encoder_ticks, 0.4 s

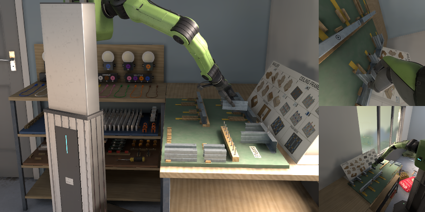R joints -40 71 88 -21 34, 339 -614 111, 5 -62 -79, 97 22 -11, 0, tips 14 39 124, 24 49 125, 6 52 125, -10 43 55. Torso joints 887. Base. Camera -1279 -1086 579, 84 46 -28, 48 -88 0
1589,2860,3051,1813,2437,0,14,39,124,24,49,125,6,52,125,-10,43,55,887,0,0,2048

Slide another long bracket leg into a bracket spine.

1589,2860,3051,1813,2437,0,18,59,116,21,39,120,5,45,120,-10,43,56,887,30,0,2055
